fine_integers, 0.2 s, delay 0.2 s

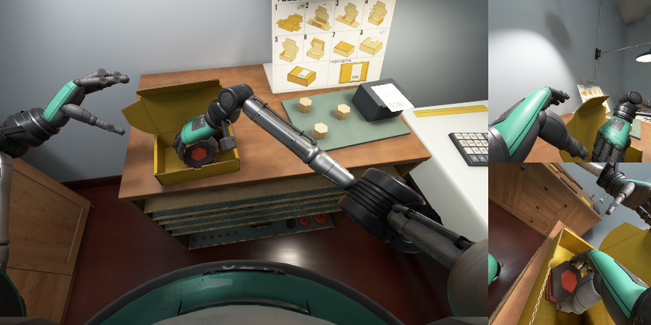R 433 125 866, 3 3 -100, -4 100 3, 77, tips 13 5 125, 22 97 126, 5 97 126, -12 93 119, -27 93 108. L 461 280 1026, 21 -87 -44, -78 12 -61, 96, tips 15 12 123, 21 -106 124, 4 -106 125, -12 -107 121, -28 -104 102. Base. Head 0 54. Camera 94 -1 1358, 54 0 -84, 0 -100 0
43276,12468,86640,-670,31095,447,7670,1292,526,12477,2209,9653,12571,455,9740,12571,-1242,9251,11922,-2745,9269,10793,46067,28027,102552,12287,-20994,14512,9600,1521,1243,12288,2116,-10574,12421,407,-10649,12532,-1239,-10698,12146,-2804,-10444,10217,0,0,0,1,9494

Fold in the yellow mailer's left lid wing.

43137,12194,85499,-694,31406,36,6200,1830,5156,11481,2060,6984,12584,451,8058,12464,-1201,9050,12156,-2733,9288,10821,45486,28073,100151,14569,-17971,13203,9600,1539,1289,12339,2121,-10604,12433,414,-10587,12565,-1287,-10717,12184,-2828,-10440,10280,0,-4,-3,1,9492
